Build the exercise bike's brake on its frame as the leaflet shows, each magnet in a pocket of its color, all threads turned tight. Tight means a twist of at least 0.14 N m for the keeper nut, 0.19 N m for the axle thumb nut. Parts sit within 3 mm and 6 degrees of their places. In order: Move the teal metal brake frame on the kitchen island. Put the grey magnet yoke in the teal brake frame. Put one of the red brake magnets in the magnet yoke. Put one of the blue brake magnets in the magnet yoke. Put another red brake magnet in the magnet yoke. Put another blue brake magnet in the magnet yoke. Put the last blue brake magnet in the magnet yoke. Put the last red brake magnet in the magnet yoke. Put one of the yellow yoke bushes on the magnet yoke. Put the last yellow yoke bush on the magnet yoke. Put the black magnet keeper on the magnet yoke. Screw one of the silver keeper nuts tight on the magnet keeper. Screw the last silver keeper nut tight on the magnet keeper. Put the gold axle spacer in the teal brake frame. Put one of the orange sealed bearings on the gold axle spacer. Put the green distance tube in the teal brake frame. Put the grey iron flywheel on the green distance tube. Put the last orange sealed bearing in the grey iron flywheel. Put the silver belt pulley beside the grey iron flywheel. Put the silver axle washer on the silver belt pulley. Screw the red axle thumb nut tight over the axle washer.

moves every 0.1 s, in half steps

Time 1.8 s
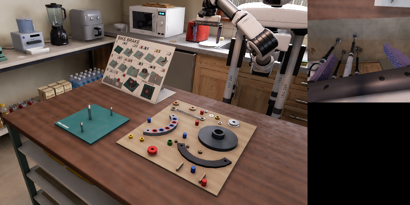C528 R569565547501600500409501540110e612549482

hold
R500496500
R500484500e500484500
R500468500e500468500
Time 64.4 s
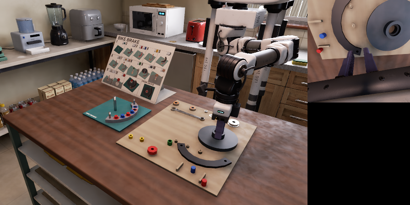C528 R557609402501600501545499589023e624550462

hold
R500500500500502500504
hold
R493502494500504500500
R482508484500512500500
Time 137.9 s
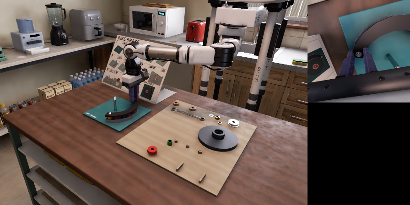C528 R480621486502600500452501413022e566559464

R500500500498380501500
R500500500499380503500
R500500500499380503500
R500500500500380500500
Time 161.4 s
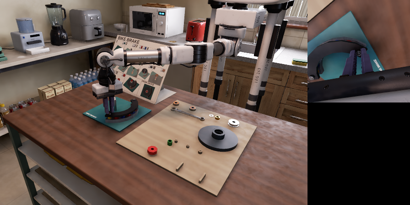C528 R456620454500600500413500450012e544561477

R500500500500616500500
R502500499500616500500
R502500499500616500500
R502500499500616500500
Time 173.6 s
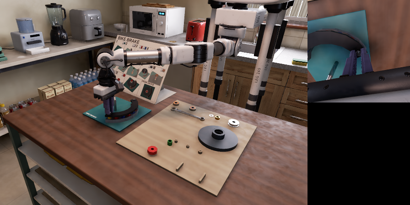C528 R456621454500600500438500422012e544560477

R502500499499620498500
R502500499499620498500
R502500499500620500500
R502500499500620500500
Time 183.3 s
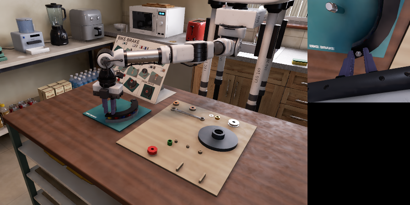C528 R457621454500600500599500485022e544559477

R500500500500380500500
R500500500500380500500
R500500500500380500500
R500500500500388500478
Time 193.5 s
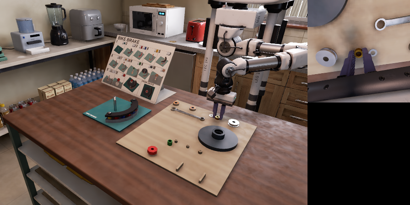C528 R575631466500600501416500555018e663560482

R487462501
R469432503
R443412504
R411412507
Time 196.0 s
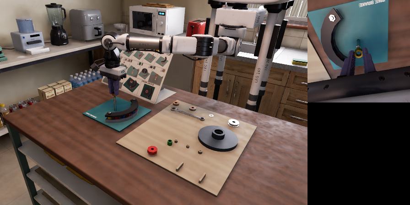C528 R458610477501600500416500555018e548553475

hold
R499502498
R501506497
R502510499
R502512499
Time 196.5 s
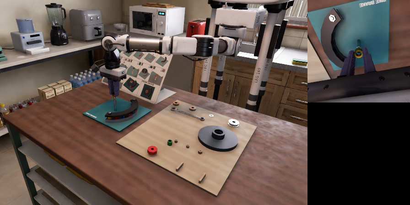C528 R459611477501600500416501555018e548553474

R500512500
R500512500
R500510500
R500510500
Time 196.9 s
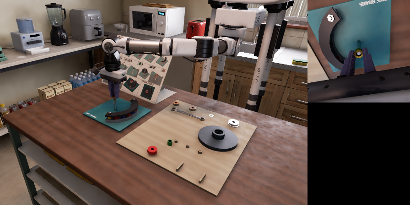C528 R459614477501600500416501555018e548554474

R500512500
R500514500
R500512500
R500508500
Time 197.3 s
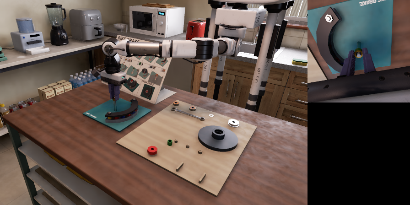C528 R459616477501600500416500555018e549556474

hold
R500502500
hold
hold
R500514500
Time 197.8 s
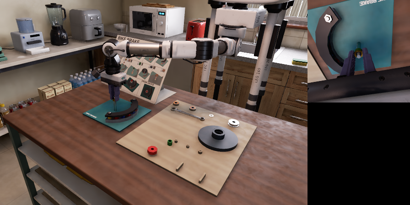C528 R459617477501600500416501555018e548556474

R500530500
R500546500
R500550500
R500544500
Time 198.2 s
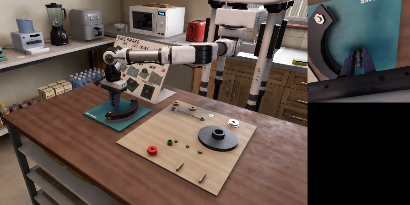C528 R459626477501600500416501555018e548560474

R500532500
R500522500
R500512500500500500510
R500504500
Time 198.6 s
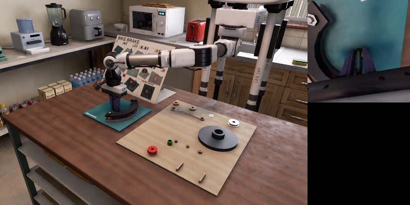C528 R459630477501600500416501555018e548563473

hold
hold
hold
hold
R500484500
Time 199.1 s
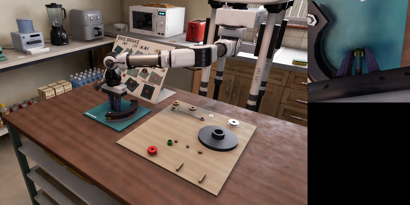C528 R459630477501600500416501555028e548563473

R500462500
R500432500
R500414500
R502416499
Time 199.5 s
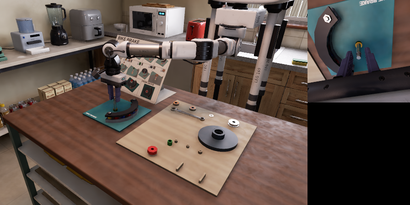C528 R459616477501600500416500555028e548556474

R507436501
R526464504
R548486504500502500516
R576498507
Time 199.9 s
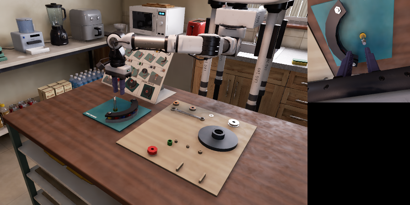C528 R466609478500600500417500556028e554551471

R599502510
R615508511
R622514513
R627522513
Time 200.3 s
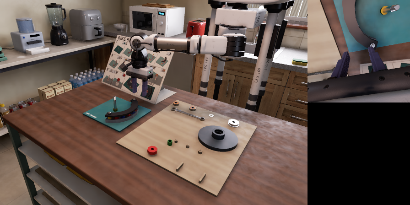C528 R490611480500600500417500556044e575549462

R627528515
R627532515
R627534513
R627534513
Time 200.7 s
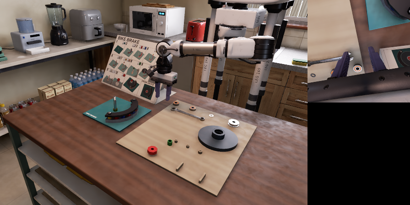C528 R517617482500600500417500556044e600550458

R627532513
R625528514
R618522512
R597518511
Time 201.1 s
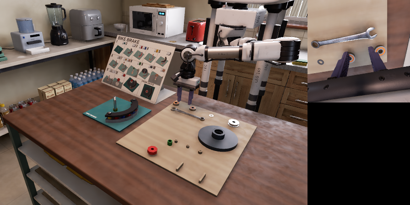C528 R542623485500600500417500555044e626551462

R571514507
R544510504
R521504502
R506502499
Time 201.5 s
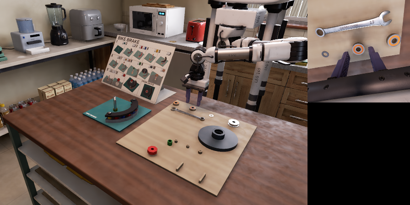C528 R550624486500600501417500556044e637552466

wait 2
R500500500
hold
R500508500
R500518500
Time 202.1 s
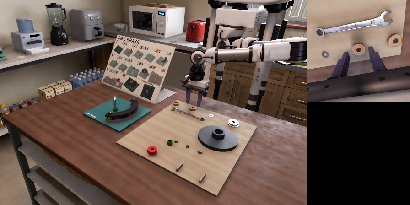C528 R550625486501600501417500556044e637552466

R501526502
R501528502
R500522500
R500514500
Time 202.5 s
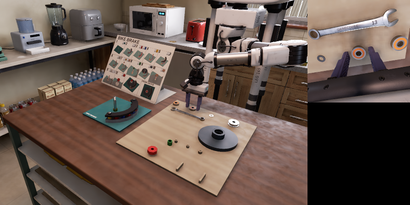C528 R550630486501600501417500556044e636555465

hold
hold
R500500500
R500500500500502500460
R500500500500502500460
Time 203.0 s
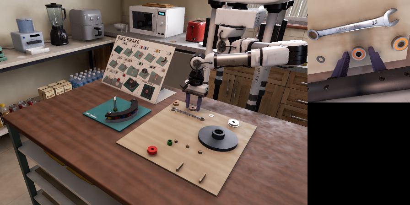C528 R550631486501600501417500556044e636555465

R500500500500500500460
hold
R500500500500500500460
R500500500500500500469
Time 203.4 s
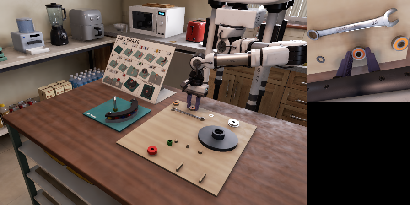C528 R550631486501600501417500556030e636555465

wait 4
R500496500
R497490499
R488480499
R475472498
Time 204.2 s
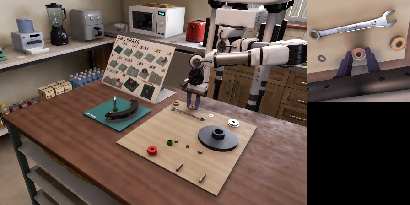C528 R549629486501600501417500556030e635554465

R449462495
R423454491
R398448489
R380448488
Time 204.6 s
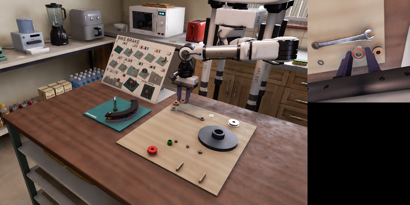C528 R534620484501600501417500556030e620550461

R373450487
R373454487
R373464487
R373474485
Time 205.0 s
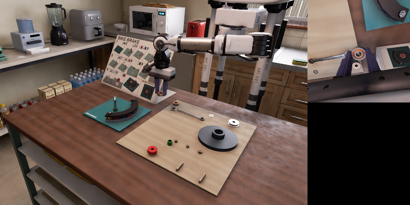C528 R508610482501600501417500556030e594547459

R373484485
R373492485
R373498485
R377502486
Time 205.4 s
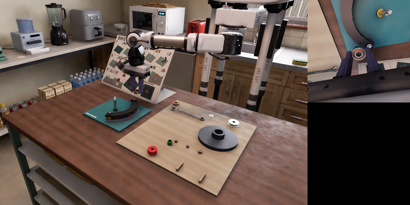C528 R481608479501600501417501556030e569548464

R389504487
R406508488
R434512490
R460514494
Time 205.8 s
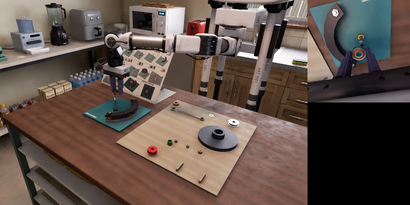C528 R461609478501600501417501556030e550552473

R482510495
hold
R501502497
hold
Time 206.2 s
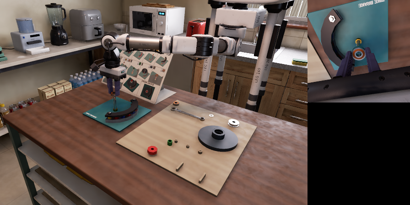C528 R458610477501600500417500556030e548553475

hold
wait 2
R502502499
R500506500
R500510500
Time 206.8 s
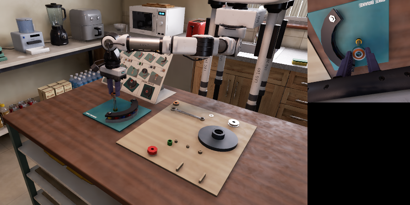C528 R459611477501600500417500556030e549553474

R500510500
R500510500
R500510500
R500512500
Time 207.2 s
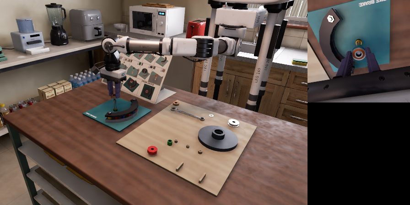C528 R459613477501600500417500556030e548554474

R500512500
R500512500
R500512500
R500512500
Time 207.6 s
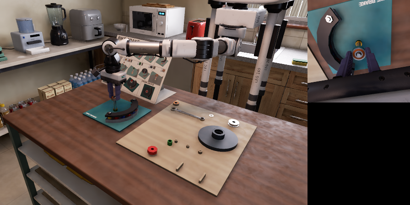C528 R459616477501600500417500556030e549555474

R500508500
hold
hold
R500512500
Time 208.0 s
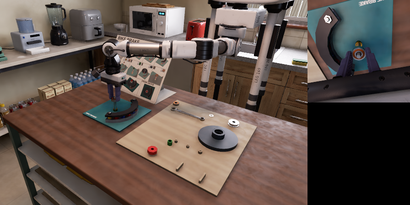C528 R459617477501600500417500556030e548556474

R500526500
R500536500
R500538500
R500534500
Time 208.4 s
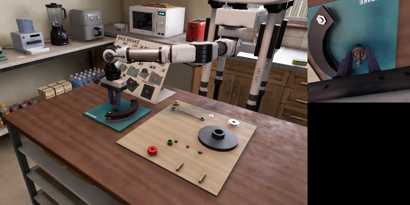C528 R459625477501600500417500556030e548559474

R500528500
R500518500
R500510500500500500510
R500504500
